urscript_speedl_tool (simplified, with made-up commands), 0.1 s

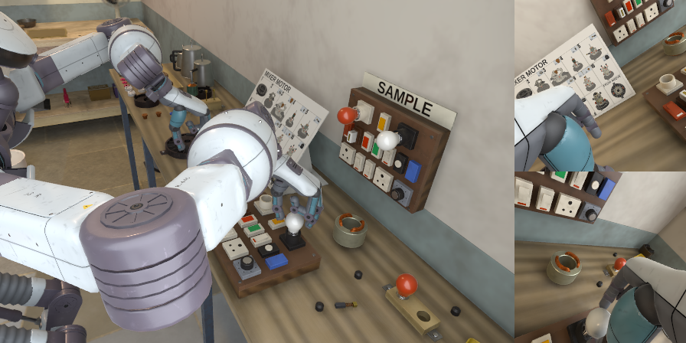R 111 567 686, -1 100 -1, 93 1 -37, 31, tips 21 23 153, 22 93 154, 9 55 87. L -163 514 944, 0 100 0, -89 0 -45, 31, tips 21 -23 153, 21 -93 155, 9 -55 93. Camera 686, 2 54 84, 100 -4 0

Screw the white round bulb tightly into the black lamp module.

right: speedl(in_tool([-0.005, -0.004, 0.001, -0.03, -0.02, -1.85]), a=5)
right: rq_move(188)
right: set_thumb([0.000, 0.000, 0.000])
right: set_index([0.000, 0.000, 0.000])
right: set_middle([0.000, -0.001, 0.017])
left: speedl(in_tool([0.000, 0.000, 0.000, 0.00, 0.00, 0.00]), a=5)
left: rq_move(188)
left: set_thumb([0.000, 0.000, 0.000])
left: set_index([0.000, 0.000, 0.000])
left: set_middle([0.000, 0.000, 0.000])
